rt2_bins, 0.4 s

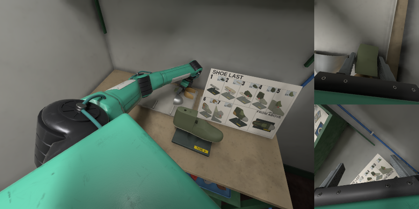R 608 -242 380, 91 40 7, 34 -67 -66, 110. L 708 472 32, -12 30 -95, 92 39 0, 53. Base. Head 47 49. Camera 110 58 690, 44 48 -76, 73 -68 0

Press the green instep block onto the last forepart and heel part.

0 127 128 128 128 128 128 0 115 110 172 128 128 82 154 128 128 128 128 128
